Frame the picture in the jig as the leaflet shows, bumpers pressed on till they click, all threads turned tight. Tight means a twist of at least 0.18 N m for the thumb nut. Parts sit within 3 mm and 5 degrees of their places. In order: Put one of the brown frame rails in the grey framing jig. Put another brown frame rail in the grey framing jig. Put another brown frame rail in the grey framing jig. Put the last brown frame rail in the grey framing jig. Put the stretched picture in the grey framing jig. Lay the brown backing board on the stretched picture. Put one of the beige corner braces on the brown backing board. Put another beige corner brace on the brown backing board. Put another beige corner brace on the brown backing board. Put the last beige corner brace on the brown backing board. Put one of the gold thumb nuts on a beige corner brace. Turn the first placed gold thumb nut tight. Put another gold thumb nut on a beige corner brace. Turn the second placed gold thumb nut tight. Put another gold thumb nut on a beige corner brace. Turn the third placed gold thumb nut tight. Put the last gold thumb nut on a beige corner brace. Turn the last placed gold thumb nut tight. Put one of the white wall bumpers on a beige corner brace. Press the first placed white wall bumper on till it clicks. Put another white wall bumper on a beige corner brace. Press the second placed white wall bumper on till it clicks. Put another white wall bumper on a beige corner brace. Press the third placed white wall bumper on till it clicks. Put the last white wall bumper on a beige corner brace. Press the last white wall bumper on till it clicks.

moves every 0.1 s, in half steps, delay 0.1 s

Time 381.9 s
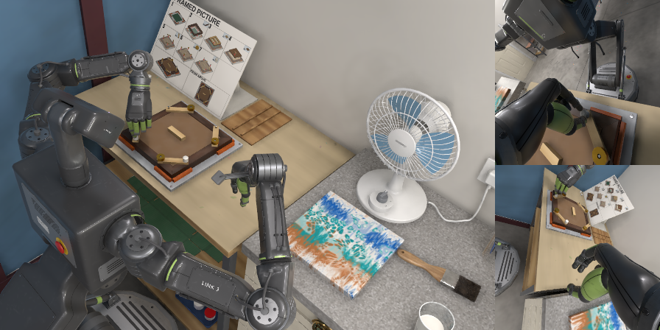C544 R520747475500600499473501596031t515524624i523570625m506570625r490541566l479539559e536737390 L439777563500600500499500600005t515471624i517446626m506457575r490460566l479461560e372746582

L498504499t500495500i500501500m501500500r500500501l501500500
L498508499t499499501m500500501
L500510500t500499501l500500501
L499512502t500498500i500501500
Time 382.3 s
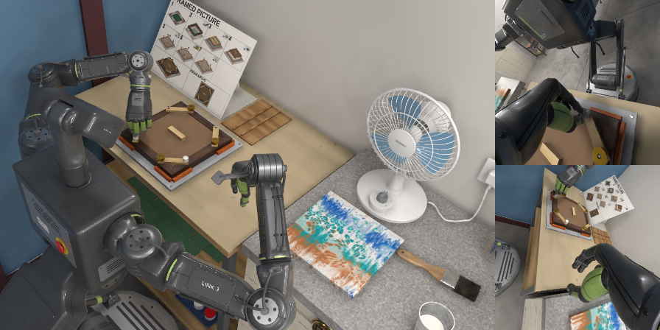C544 R520747475500600499473501596031t515524624i523570625m506570625r490541566l479539559e536737390 L439778563500600500499500600000t515464624i517451625m506457574r490460566l479461560e372746582

L499516502t501494498i501505498m500500499r500499498l500500499
L498518503m500500498l500500498
L499524504m500500497r500500498
L499528507r500500498l500500498
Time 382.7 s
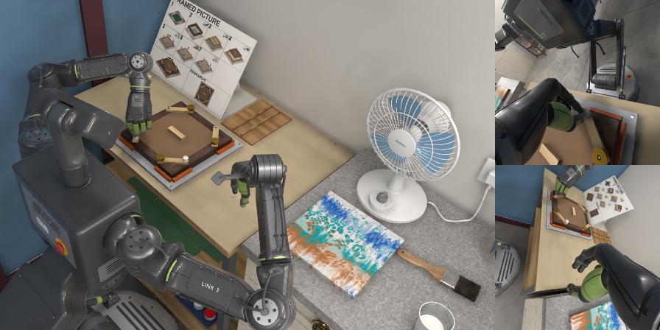C544 R520747475500600499473501596031t515524624i523570625m506570625r490541566l479539559e536737390 L439778563500600500499500600000t515464624i517452625m506456573r490459565l479461559e371746582

L499500504
hold
Lt501494498
hold
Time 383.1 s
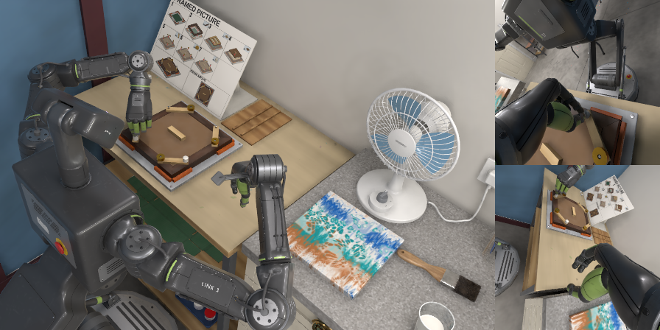C544 R520747475500600499473501596031t515524624i523570625m506570625r490541566l479539559e536737390 L440778563500600500499500600000t515463624i518452624m506456571r491460563l479461557e372746582

hold
hold
L497492500
L497480500t500500499i499497501m500500501r499500501l500500501
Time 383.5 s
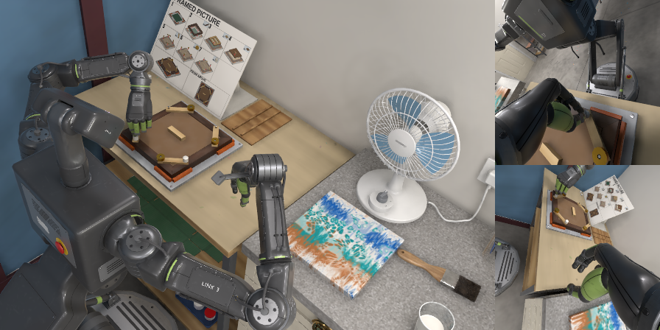C544 R520747475500600499473501596031t515524624i523570625m506570625r490541566l479539559e536737390 L440778563500600500499500600000t515463624i518452624m506456571r491460563l479461557e372746582

L500472500t500507500i498486501m500500502r500500502l500500502
L501472498t500511501i497480501m500500503r500500502
L498480499i498484500r500500502
Ll501500501
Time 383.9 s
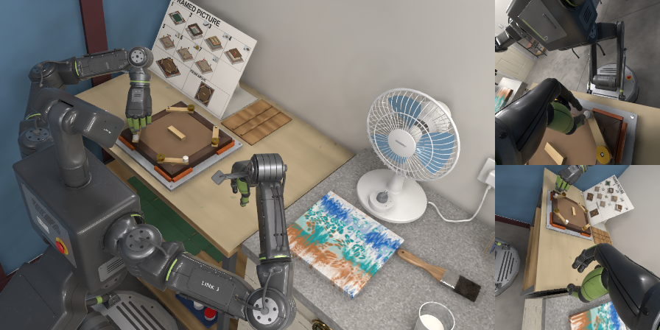C544 R520747476500600499473501596031t515524624i523570625m506570625r490541566l479539559e536737390 L440773563500600500499500600005t515469624i516441626m506456573r490460565l478461559e373745582

hold
Li500499500
hold
L499496507500494500500
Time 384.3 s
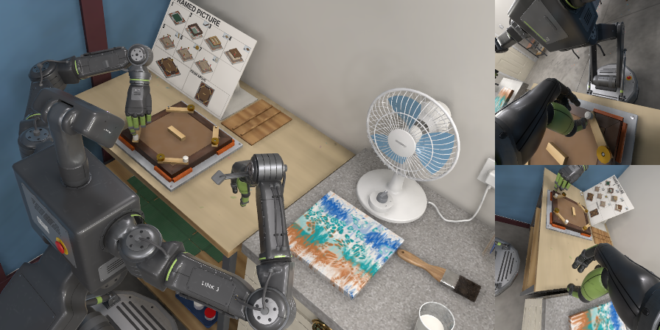C544 R520747476500600499473501596031t515524624i523570625m506570625r490541566l479539559e536737390 L439772563500600500499500600015t515474624i515432625m506456574r490460566l479461560e373745582

L498492516500484500500
L496490530500472500500
L494488543500460500500
L492488555500450500500
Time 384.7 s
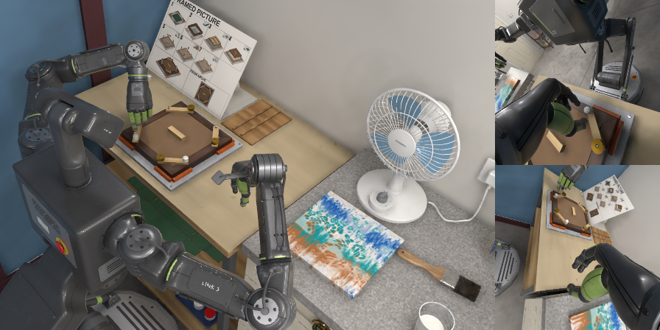C544 R520747475500600499473501596031t515524624i523570625m506570625r490541566l479539559e536737390 L439771568499600500484500599015t515474624i515432625m506456574r490460566l479461560e370744581

L491488559500444500500
L491490562502442501500e464490487
L493492563503442500500e466490488
L493492563501442498500e469492488
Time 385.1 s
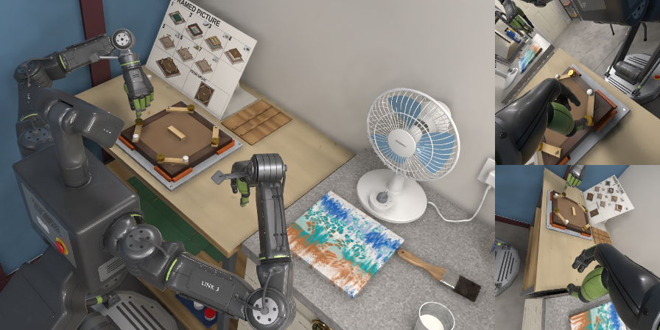C544 R520747476500600499473501596031t515524624i523570625m506570625r490541566l479539559e536737390 L438769583499600500441500580015t515474624i515432625m506456574r490460566l479461560e361743579

L491494562501442498500
L491496562500444500500
L493498561500444500500
L494500562502442501500
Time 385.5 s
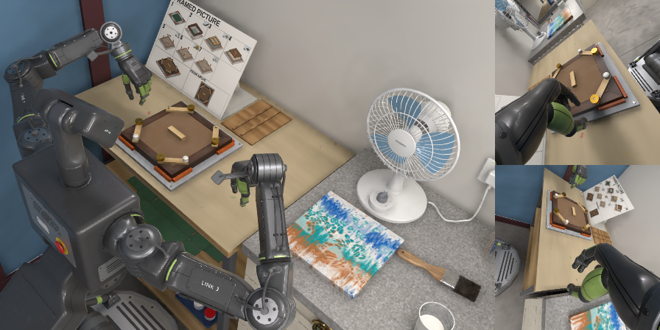C544 R520747476500600499473501596031t515524624i523570625m506570625r490541566l479539559e536737390 L436768595499600499415500553015t515474624i515432625m506456574r490460566l479461560e357742577

L493502563503442500500
L493504563501442498500
L493506561501442498500
L493506561502442501500
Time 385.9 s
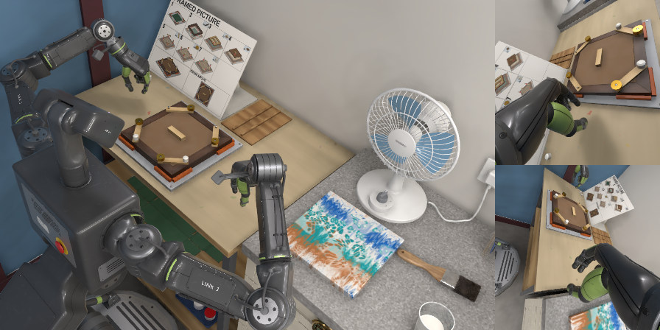C544 R520747476500600499473501596031t515524624i523570625m506570625r490541566l479539559e536737390 L435769611500600499400500506015t515474624i515432625m506456574r490460566l479461560e352743575

L491506562502442501500
L494508562501442498500
L494510562501444498500
L493510563502442501500
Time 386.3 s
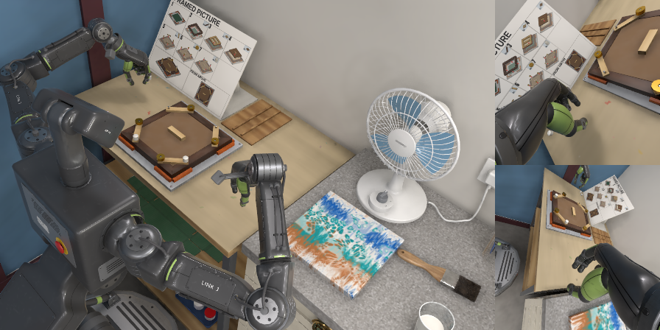C544 R520747476500600499473501596031t515524624i523570625m506570625r490541566l479539559e536737390 L434771623500600499405500468015t515474624i515432625m506456574r490460566l479461560e352743575

L494512562502442501500e513494506
L496512560502442501500e517494508
L494512562502442501500e523498510
L493514561502442501500e528500512
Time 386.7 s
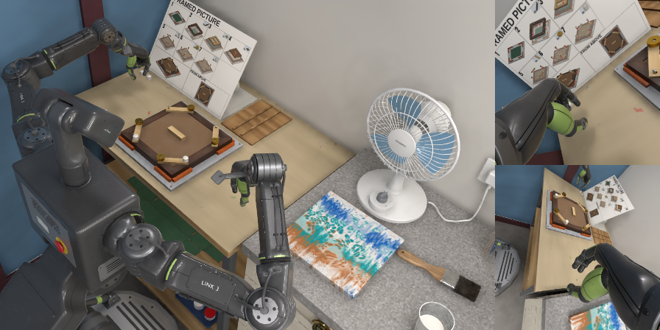C544 R520747476500600499473501596031t515524624i523570625m506570625r490541566l479539559e536737390 L432774639500600499432499427015t515474624i515432625m506456574r490460566l479461560e356742577

L494514562502442501500e536498513
L494514562502442501500e543498516
L494514562502442501500e552494515
Re500502500 L494518562502442501500e558496518
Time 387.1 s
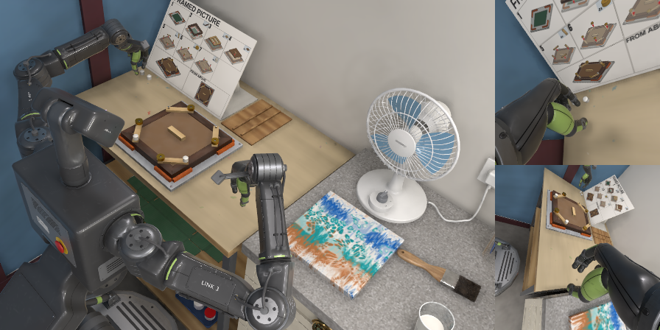C544 R520747476500600499473501596031t515524624i523570625m506570625r490541566l479539559e536738390 L431778653500600499469499405015t515474624i515432625m506456574r490460566l479461560e366741580

L494518559502444501500
L495516555500448500500
L496516547502452501500
L497510536502464501500
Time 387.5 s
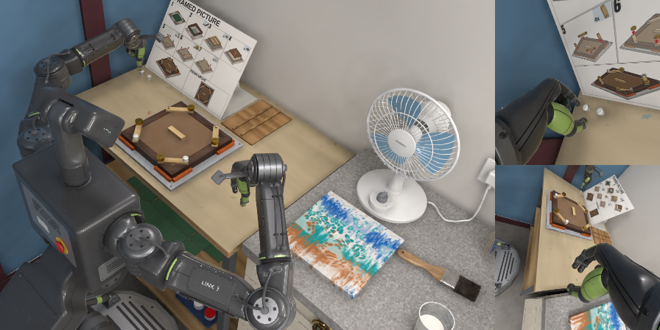C544 R520747476500600499473501596031t515524624i523570625m506570625r490541566l479539559e536737390 L430782665500600499508499400015t515474624i515432625m506456574r490460566l479461560e380741583

L498506522502478501500
hold
L500498500
L498498499500500500500
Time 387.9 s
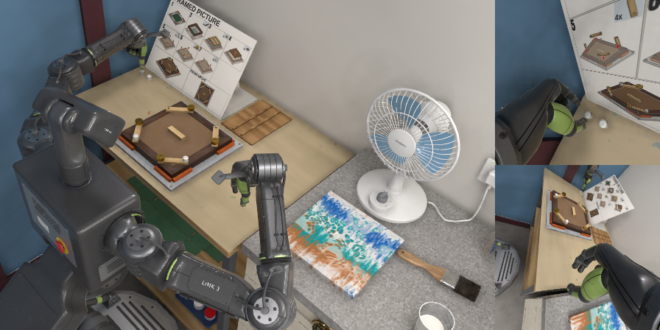C544 R520747476500600499473501596031t515524624i523570625m506570625r490541566l479539559e536737390 L430783668500600500518500402015t515474624i515432625m506456574r490460566l479461560e386741583

hold
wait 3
L500496497
hold
hold
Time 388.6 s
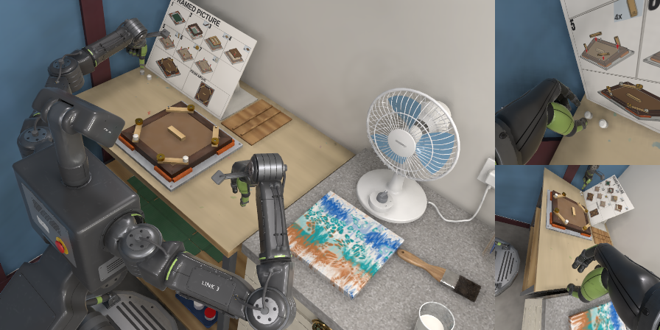C544 R520747476500600499473501596031t515524624i523570625m506570625r490541566l479539559e536737390 L430783668500600500517500402015t515474624i515432625m506456574r490460566l479461560e386741583

hold
L497506498500498500500
L497518498
L497530498
L497532498
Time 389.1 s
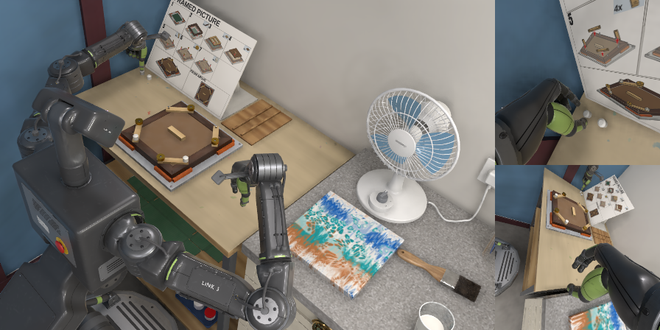C544 R520747476500600499473501596031t515524624i523570625m506570625r490541566l479539559e536737390 L429787668500600500518500402015t515474624i515432625m506456574r490460566l479461560e386743583

L498528499
L498518499t500495500i500505500
L500510497
L500504497t500495500i500505500
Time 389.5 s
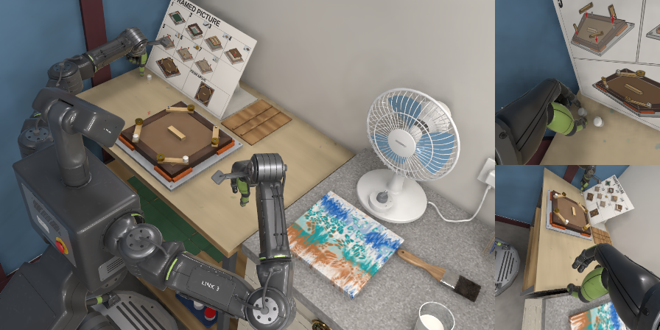C544 R520747476500600499473501596031t515524624i523570625m506570625r490541566l479539559e536737390 L429792668500600500518500402012t515472624i515435626m506456574r490460566l479461560e385745583

L501500498t500496500i501505500
Lt500496500i501505500
Lt500498500i501506500
Lt500496498i500505498
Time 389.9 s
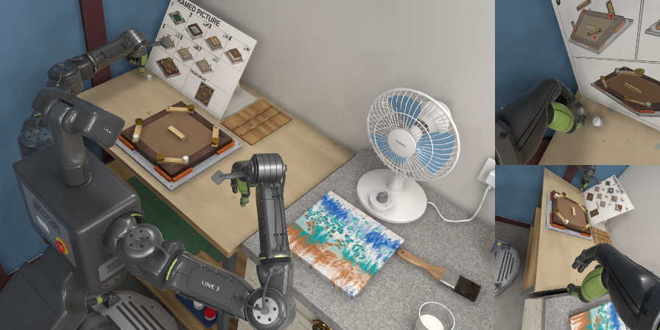C544 R520747476500600499473501596031t515524624i523570625m506570625r490541566l479539559e536737390 L429792668500600500518500402006t515468625i516439626m506456574r490460566l479461560e385746583

Lt501491497i501509497m500500497r500500498l500500498
Lt501486495i501512495r500500497l500500497
Li502511496m500500497r500500497
Lm500500497r500500497l501499497
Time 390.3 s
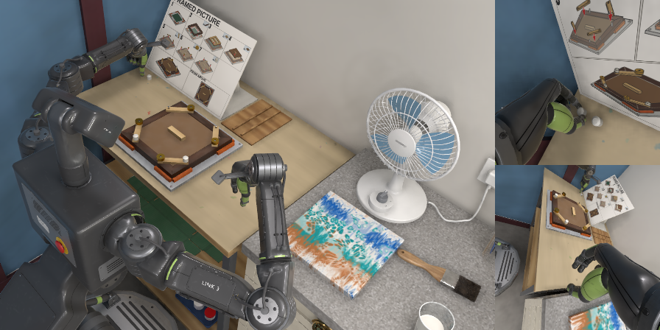C544 R520747476500600499473501596031t515524624i523570625m506570625r490541566l479539559e536737390 L429793668500600500518500402004t515467624i516441625m506456572r490460564l479461557e385746583

L498496499i502511496m500500497r500500497
L498488499m500500497r500500497l501499498
L500478497t502488497m500500497r500500497l500500498
L504466488500508500500
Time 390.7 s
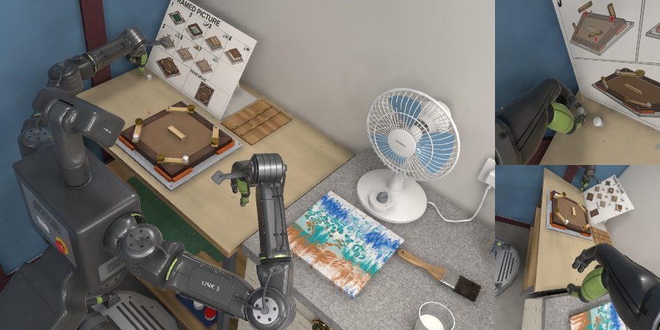C544 R520747476500600499473501596031t515524624i523570625m506570625r490541566l479539559e536737390 L429791668500600500518500402004t515467624i516441625m506456568r490460560l479460554e385745583

L510454475500518500500m500500497r500499497l500500498
L518450458500530500500e457482496
L526452444500544500500m500500497l500499498e447482493
L533460432500554500500e448488492
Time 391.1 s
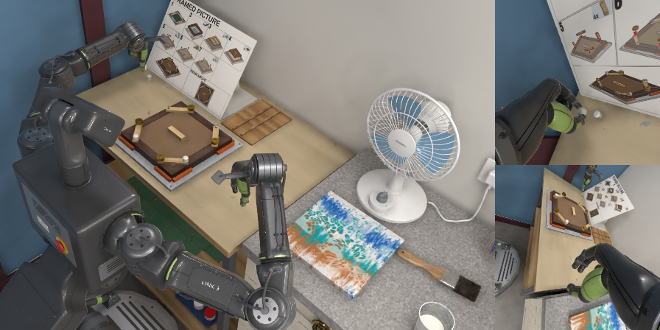C544 R520747476500600499473501596031t515524624i523570625m506570625r490541566l479539559e536737390 L432782662500600500501500400004t515467624i516441625m506456565r490459557l479460552e379742583

L537466425500558500500m500499498r499499499l500499499
L538474423499560502500
L538472423498560499500
L538478423498560499500
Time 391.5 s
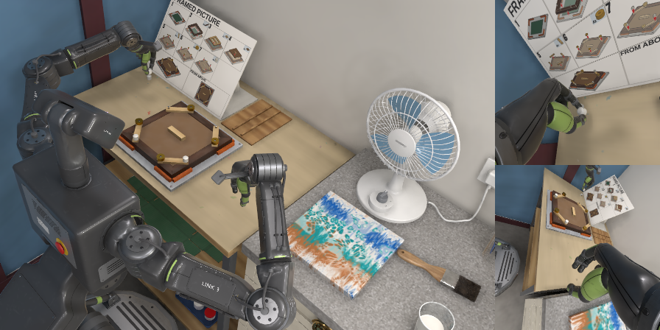C544 R520747476500600499473501596031t515524624i523570625m506570625r490541566l479539559e536738390 L440775646499600500459500409004t515467624i516441625m506455563r490458556l478459551e369741581

L538482423498562499500
L538486423498562499500
L538488423498560499500
L538490423500560500500e502498501
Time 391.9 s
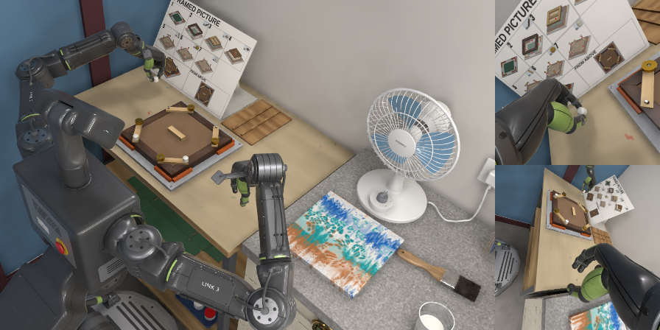C544 R520747476500600499473501596031t515524624i523570625m506570625r490541566l479539559e536738390 L448772630500600500423500436005t515467624i516441625m506455563r490458556l478459551e364742580

L540492424500560500500e504496501
L540498424498560499500
L536506429497556500500
L530514440497548500500
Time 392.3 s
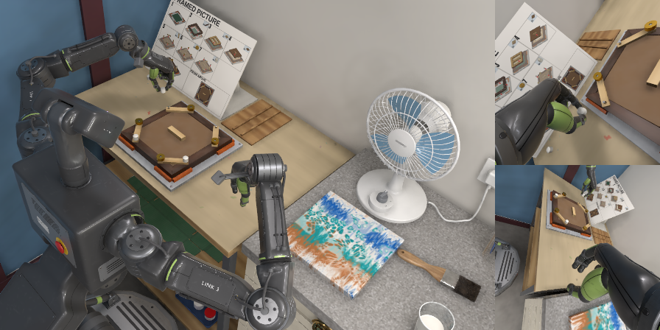C544 R520747476500600499473501596031t515524624i523570625m506570625r490541566l479539559e536737390 L457772612500600500402500480005t515467624i516441625m506455563r490458556l478459551e366742580

L523522455498536499500
L512522472498522499500
L506518487500510500500
L502508494500504500500
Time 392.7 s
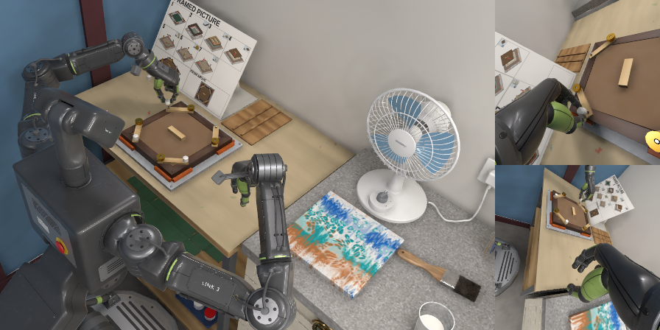C544 R520747476500600499473501596031t515524624i523570625m506570625r490541566l479539559e536737390 L461776605500600500400500498005t515467624i516441625m506455563r490458556l478459551e368744581

L500502497
hold
hold
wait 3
L499498502
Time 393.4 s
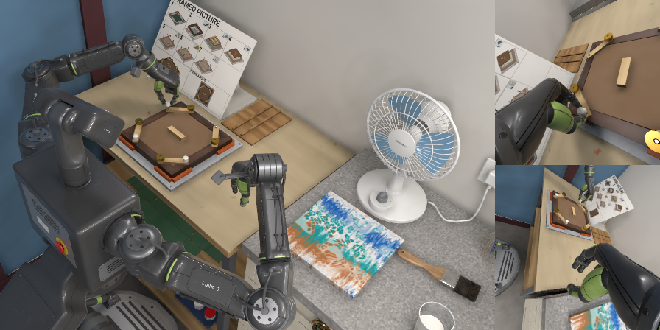C544 R520747476500600499473501596031t515524624i523570625m506570625r490541566l479539559e536737390 L461777605500600500400500499005t515467624i516441625m506455563r490458556l478459551e368744581

hold
hold
hold
L500502500
L500506500
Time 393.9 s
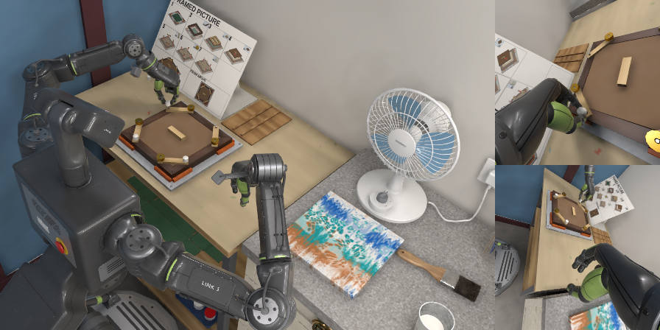C544 R520747476500600499473501596031t515524624i523570625m506570625r490541566l479539559e536737390 L461777605500600500400500499005t515467624i516441625m506455563r490458556l478459551e368745581

L500506500
L500504500t502487496r500499499
L500504500
L500504497
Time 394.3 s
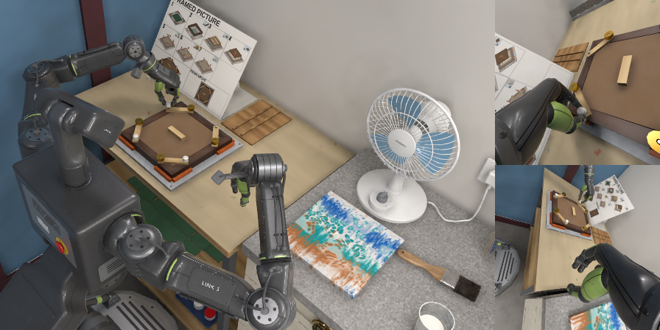C544 R520747476500600499473501596031t515524624i523570625m506570625r490541566l479539559e536737390 L461779605500600500400500499005t515467624i516441625m506455563r490457556l478459551e368745581

L500504497
L498504499
hold
Lt502489497i501509498
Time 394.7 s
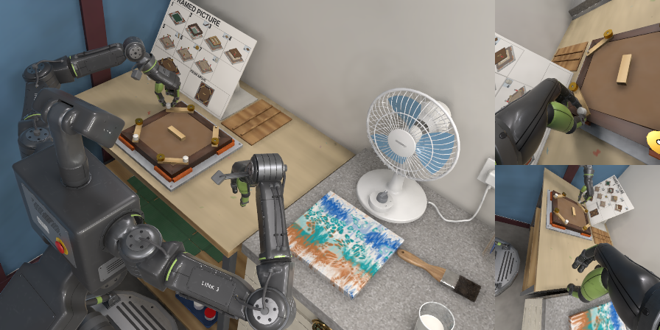C544 R520747476500600499473501596031t515524624i523570625m506570625r490541566l479539559e536737390 L461780605500600500400500499004t515467624i516441625m506455563r490457556l478459551e368745581

Lt502493498i501505499
Lt501494499i500504499m500500501r500500501l500500501
Lt501493498i501507498m500501502r500500502l500500502
L498500499t502487496i502513495
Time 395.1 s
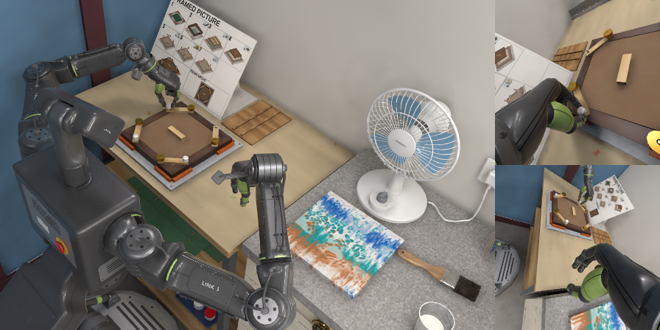C544 R520747476500600499473501596031t515524624i523570625m506570625r490541566l479539559e536737390 L461780605500600500400500499005t516467624i516440626m506455563r490457556l478459551e368745581

L498502499t502483494i503517494l501500500
L498504499m500499499r500500499
Lt501487496i502512496l500500499
L500500497t500496499i500505499m500500499r500500499l499500500
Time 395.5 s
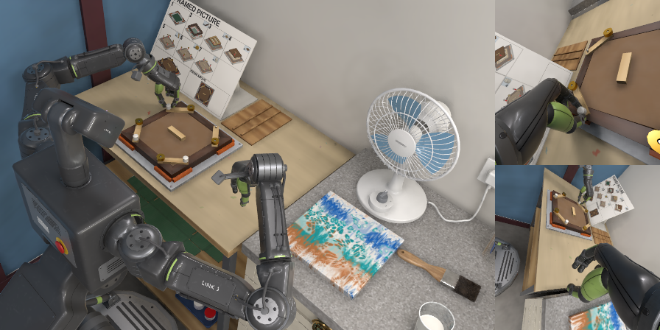C544 R520747476500600499473501596031t515524624i523570625m506570625r490541566l479539559e536737390 L461781605500600500400500499003t516466624i516440625m506455564r490458557l479459552e368746581

L500498497t500502500i500499500m500501501r500500501
Lt501504500i500497499r500500501l500500501
Lt501504500i500497499
hold
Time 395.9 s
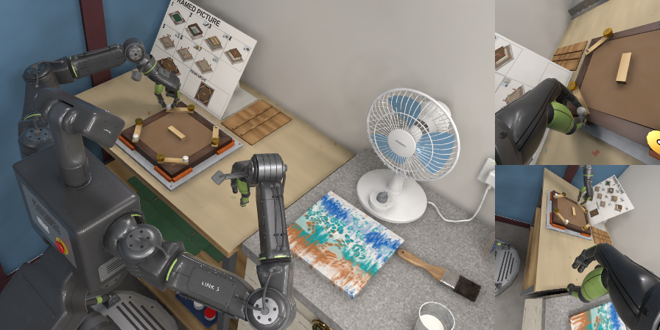C544 R520747476500600499473501596031t515524624i523570625m506570625r490541566l479539559e536737390 L461781605500600500400500499008t516469624i516438625m506456564r490458558l477459552e368746581

Lt500501500i500498500m500500502r500500502l501500501
L498492499498500503500t499500500r500501505l500500503
L500488497495500503500t499495500i500503500m500500509r500502508l501502507
L501486498i500503500
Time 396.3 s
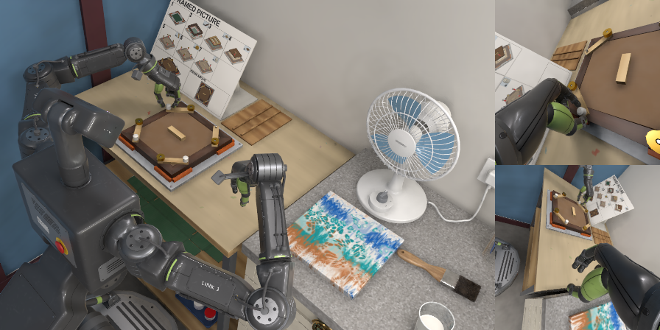C544 R520747476500600499473501596031t515524624i523570625m506570625r490541566l479539559e536737390 L461780605498600498400498499009t516470624i516436625m506457568r490459563l478459556e369745581

L498488499
L498488499t500501500i500503500
L498488499t500494498i500506498
L500490500t502479493i503519493m500500498r500500497l500500498
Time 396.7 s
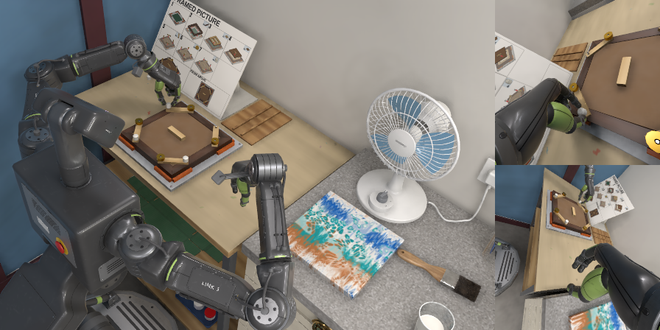C544 R520747476500600499473501596031t515524624i523570625m506570625r490541566l479539559e536737390 L461778605498600497400498499005t515468624i516439625m506456574r490460566l479461560e369745581

Lt504466484i506529485m500500497l501500497
L500500497t504466483i506530484m500500497r500500497
L500504497t503475487i504522488m500500497r500500497l501499498
L498506499t504476487i505522488m500500497r500500497l500500498
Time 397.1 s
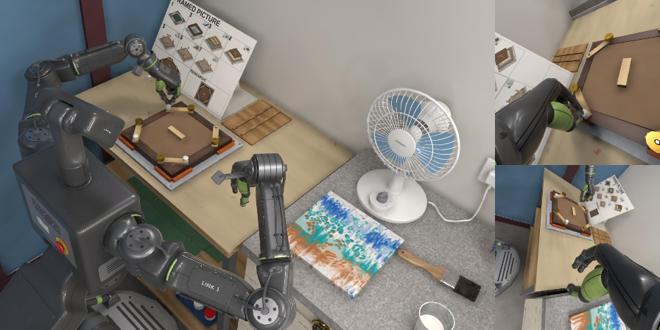C544 R520747476500600499473501596031t515524624i523570625m506570625r490541566l479539559e536737390 L461777605498600497400498499000t515457621i517448622m506456571r490460563l479461557e370745581

L497508500t500509504i498494504m500500504r500500504l500501503
hold
L500498500500500500500i499496503
L500500500i499499502
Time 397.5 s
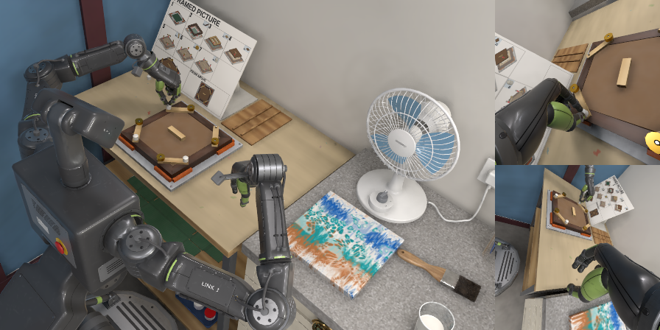C544 R520747475500600499473501596031t515524624i523570625m506570625r490541566l479539559e536737390 L461778605499600497400499499000t515464625i516445625m506456574r490460566l479461559e369745581

Lt500501500i500503501
Li501505500
Lt501490497i501507497m500500499r500500499l500500499
Li501506497m500500498r500500498l500499498
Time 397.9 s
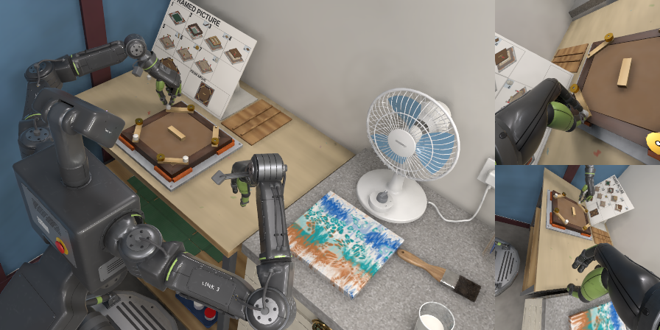C544 R520747475500600499473501596031t515524624i523570625m506570625r490541566l479539559e536737390 L461778605499600497400499499000t515465625i516447626m506456574r490460566l479461559e369745581

Lt501490498i501506497r500500497
Lt501488498i501507498m500500498
L497498500t501487497i502508497m500500498r500499498l500500498
L496494499504500498500t501490498i501505498m500500498
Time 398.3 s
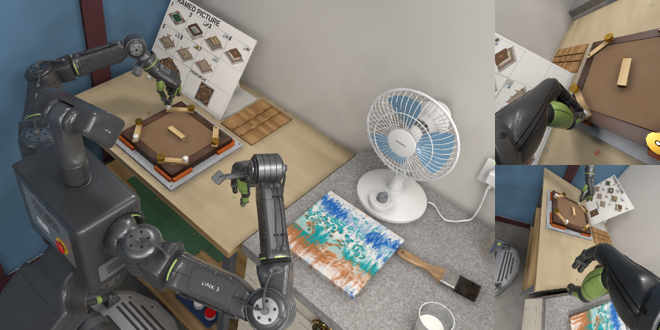C544 R520747475500600499473501596031t515524624i523570625m506570625r490541566l479539559e536737390 L461777605499600497400499499000t515461625i517450625m506456572r490460563l479460557e369745581

L496492499t501485495i502512495
Lt501485495i501514494m500500498r500500499
L497498500501500498500t501484495i502516494r500500498l501499499
L500504500t502484494i503517493m500500498
